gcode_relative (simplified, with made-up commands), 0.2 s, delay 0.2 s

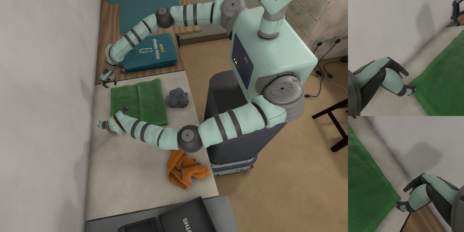R 698 -222 878, -6 -1 -100, 98 20 -6, 19, tips 13 17 104, 13 62 105, 5 36 63. L 699 45 878, 1 -27 -96, -97 22 -7, 20, tips 13 -17 105, 13 -61 106, 5 -37 62. Base. Camera 426 501 1648, -4 -51 -86, -98 17 -5

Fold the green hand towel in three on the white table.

T1 G91 G1 X0.8 Y0.4 Z-10.8 A0.0 B0.0 C0.0 S19.3
T2 G91 G1 X0.6 Y0.6 Z-11.1 A0.0 B0.6 C-0.1 S19.6
